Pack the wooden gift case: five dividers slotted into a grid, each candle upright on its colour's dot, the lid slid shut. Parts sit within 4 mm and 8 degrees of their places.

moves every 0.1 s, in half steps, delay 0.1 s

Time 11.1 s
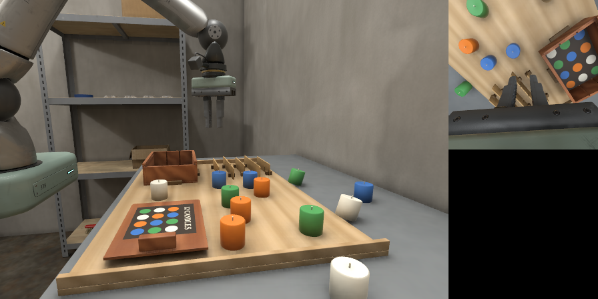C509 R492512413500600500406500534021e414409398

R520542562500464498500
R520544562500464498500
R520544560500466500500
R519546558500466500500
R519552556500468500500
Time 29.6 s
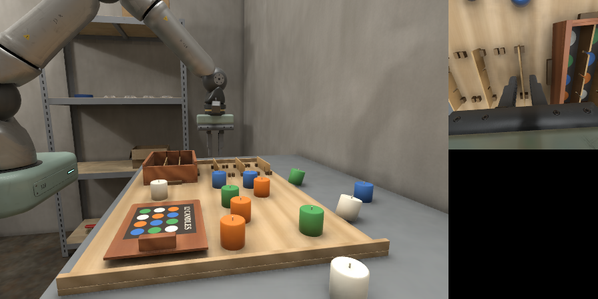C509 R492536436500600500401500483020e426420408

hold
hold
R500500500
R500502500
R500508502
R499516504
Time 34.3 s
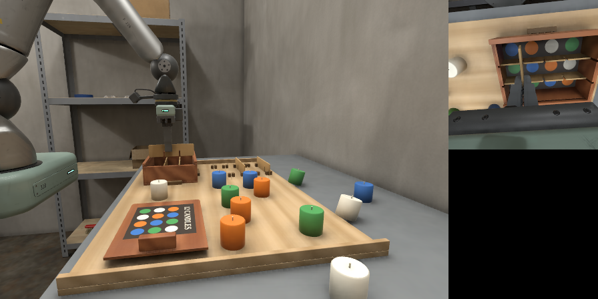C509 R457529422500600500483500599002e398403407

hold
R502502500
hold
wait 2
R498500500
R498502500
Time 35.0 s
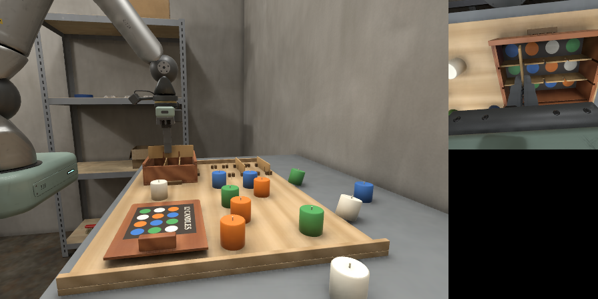C509 R457529422500600500483500599002e398404407

hold
hold
hold
R500504500
R500506500
R500508500
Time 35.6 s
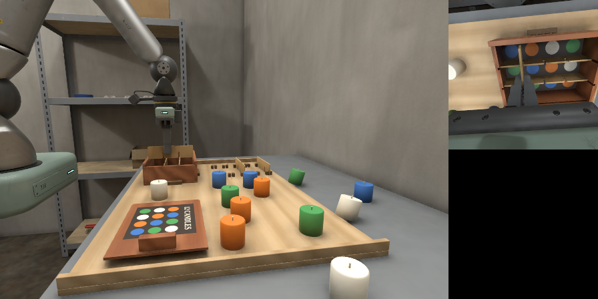C509 R457530422500600500483500599002e398404407

R500508500
hold
hold
hold
R500508500
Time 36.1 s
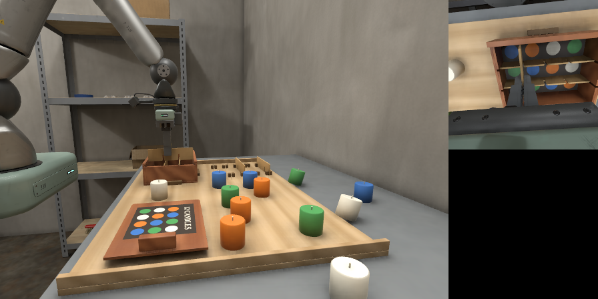C509 R457531422500600500483500599002e399404408

R500518500
R500530500
R500536500
R500540500e525516521
R500538500
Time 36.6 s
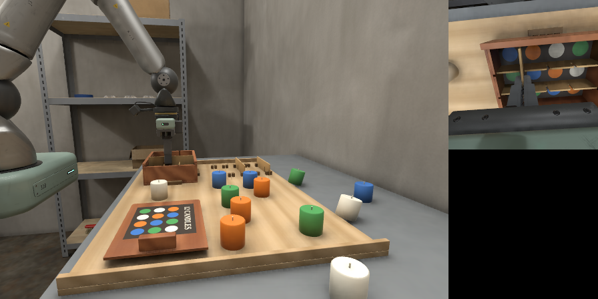C509 R457538422500600500483500599002e403407410

R500530500
R500522498
R498512500
hold
R500502500
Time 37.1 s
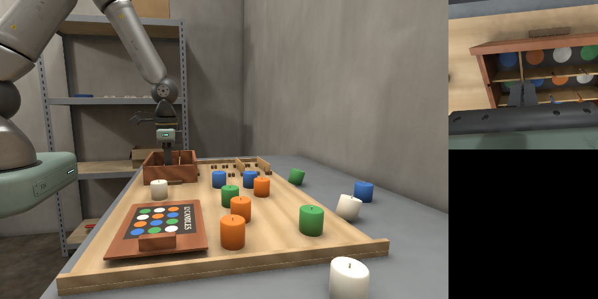C509 R457545422500600500483500599002e408410413

hold
R500502500500500500518
hold
hold
hold
R500496500
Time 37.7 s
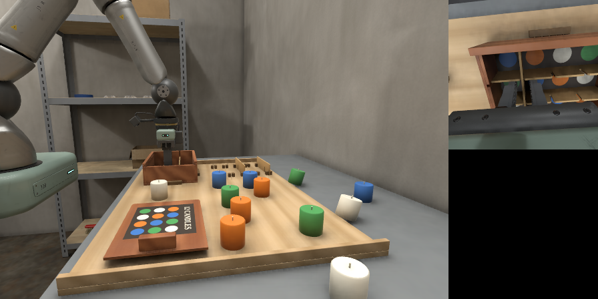C509 R457545422500600500483500599020e409410413

R500486500
R502472500
R506454501500494500500
R511440505500488500500
R521448507500478500500
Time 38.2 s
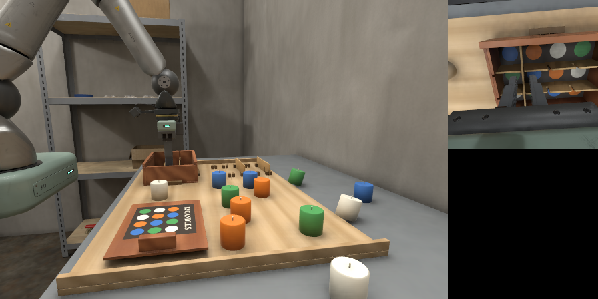C509 R458537422500600500480500598020e404407411

R532466510500468500503
R540482513500464500500
R542490513500464500500
R544496515500464500500
R544498515500464500500
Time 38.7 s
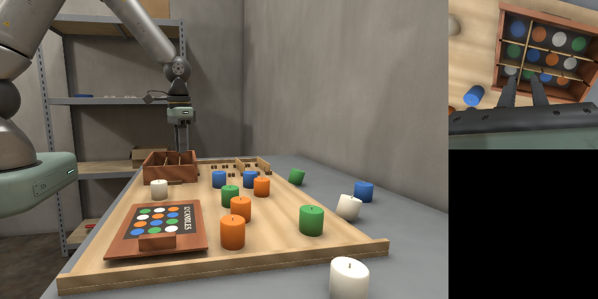C509 R467530425500600500451500587023e405407409

R542500515500464500500
R542502515500464500500
R544502515500464500500
R544502513500464500500
R542502513500464500500
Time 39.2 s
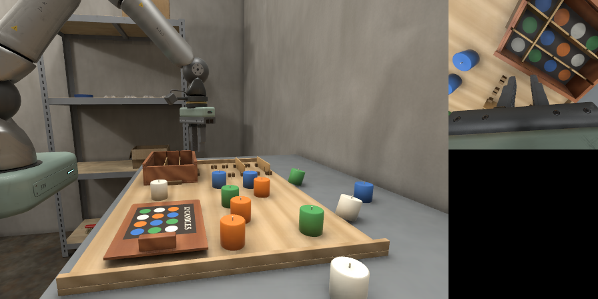C509 R479530429500600500424500565023e413411409

R544500515500464498500
R544500515500466498500
R542502515500466500500
R542502515500464500500
R544502513500464500500
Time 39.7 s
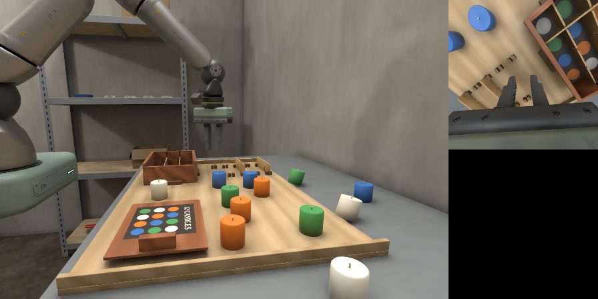C509 R491530433500600499407500536023e422417410

R544502513502464500500e529526504
R544504515502464500500e529526504
R542506515500464500500
R542510513500466500500
R544516515500466500500
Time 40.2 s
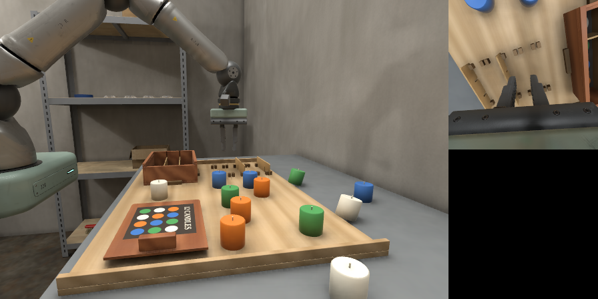C509 R503531436500600500400500502023e430424410

R544520517500470498500
R532524510500482498500
R517524506500492500500
R506516503
hold
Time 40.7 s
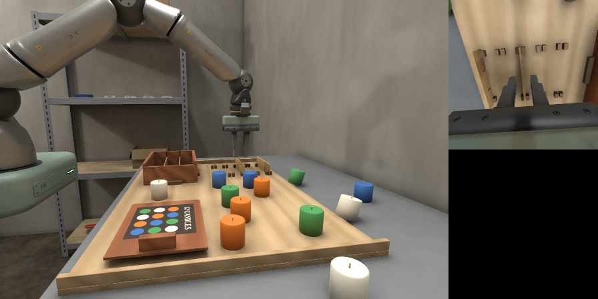C509 R512537439500600500401500483023e438433411

hold
hold
R500508502
R501516504
R499528504
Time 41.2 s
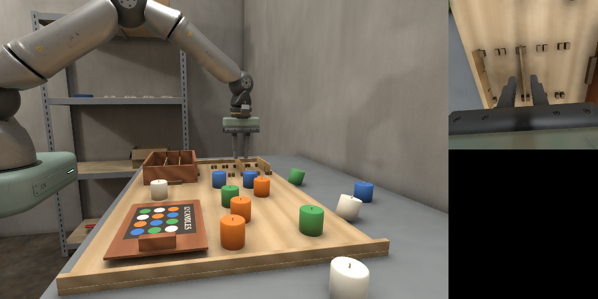C509 R512538439500600500401500483023e439434411

R499534504
R498532502
R500522502
R500510500
hold
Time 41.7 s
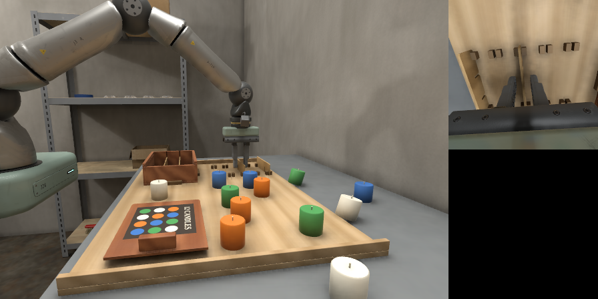C509 R512546440500600500401500483023e441438412

hold
R500500500500500500477
hold
hold
hold
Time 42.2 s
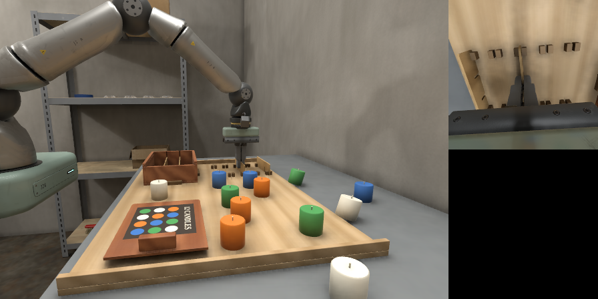C509 R512546440500600500401500483002e441438412

hold
hold
R500488500
R500476500
R498460498500506500500
R496448499500514500500
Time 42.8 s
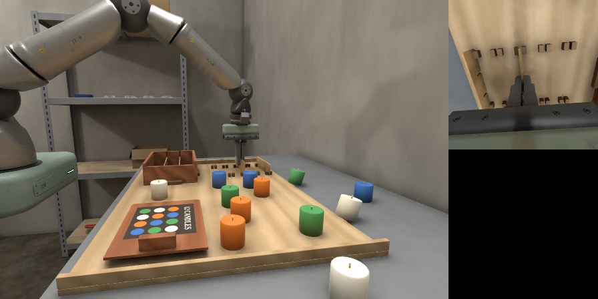C509 R511542440500600500401500484002e440437412

R490448499500524500500
R482454498500532500500
R473462495500536500500
R463470495500536500500
R457480495500536500500
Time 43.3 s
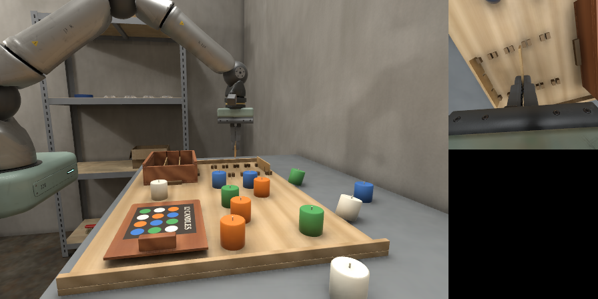C509 R507530439500600500401500511002e433428411

R457486493500536500500
R455490494500536502500
R453492492500536500500
R451496494500536500500
R453498494500536500500
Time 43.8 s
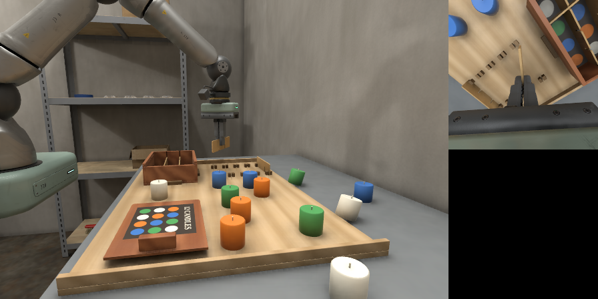C509 R494526438501600500410500544002e423419412

R453500494500536502500
R453500492500536502500
R451500494498536500500
R453500494498536500500
R453500494500536500500
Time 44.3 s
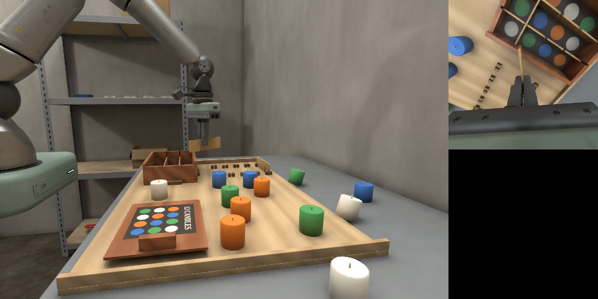C509 R481526436500600500431501572002e414413412

R453500492500536500500
R451500494500534502500
R453500494500534502500
R453500494500536500500e464486503
R451502494500536500500
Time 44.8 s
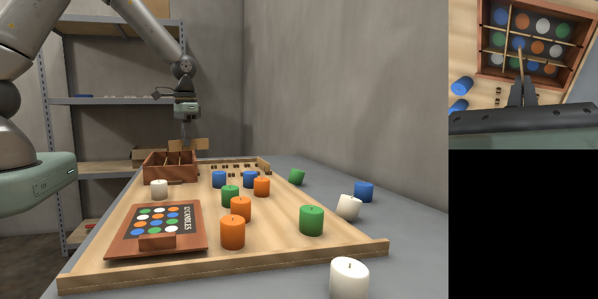C509 R467526434500600500459500591002e405408412

R449504492500532500500
R450506490500528502500
R463510497500518500500
R482512498498508500500
R494508499
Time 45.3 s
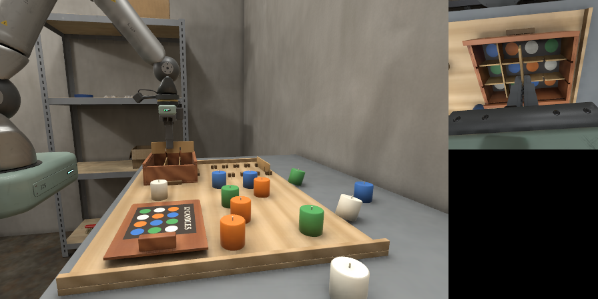C509 R455528433500600500483500599002e397404411

R498504498
R500504500
hold
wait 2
R498500500
R498502500
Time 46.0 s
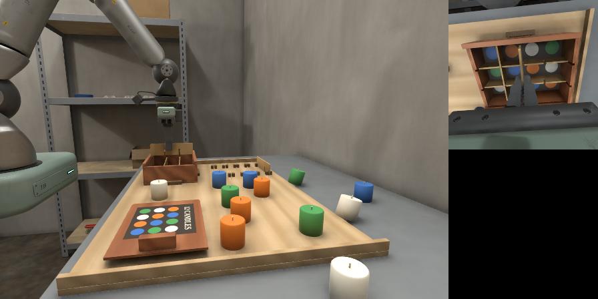C509 R455529433500600499484500599002e397405412

hold
hold
hold
R500506500
R500510500
R500508500
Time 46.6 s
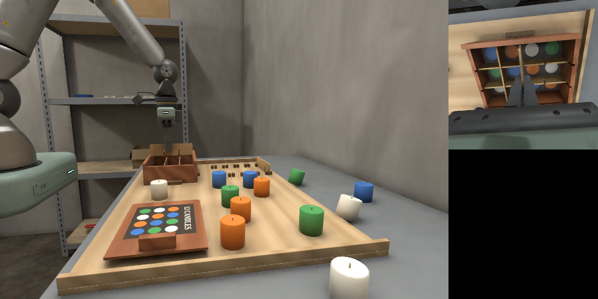C509 R455530433500600499483500599002e398405412

hold
hold
R500510500
R500520500
R500530500
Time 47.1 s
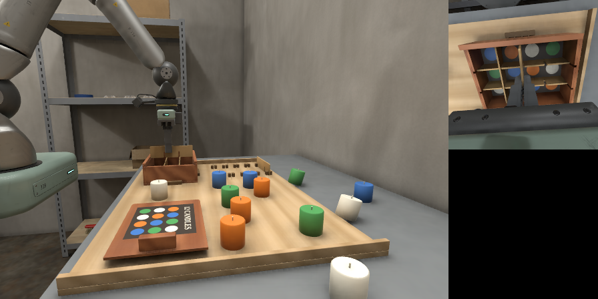C509 R455532433500600499483500599002e399406413

R500536500
R500538500
R500538500
R500532500
R500524500
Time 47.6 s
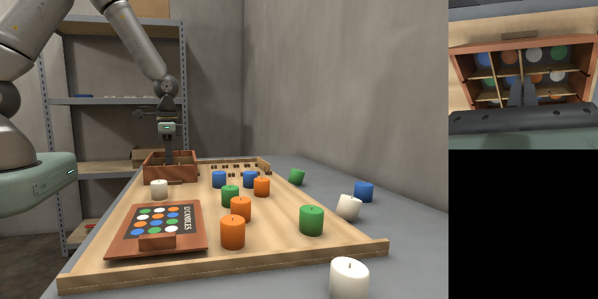C509 R455542433500600499483501599002e405410417

R500510500
hold
R500502500
hold
R500502500500500500518
hold
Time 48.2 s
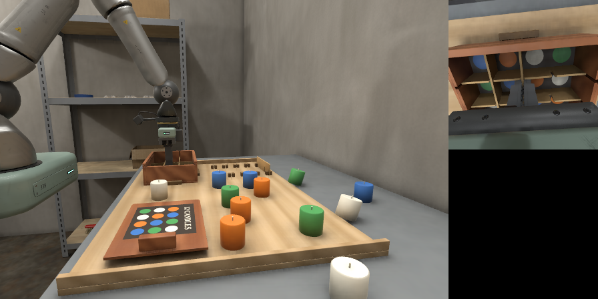C509 R455545433500600500483500599002e407411418

hold
hold
R500496500
R500486500
R502472500
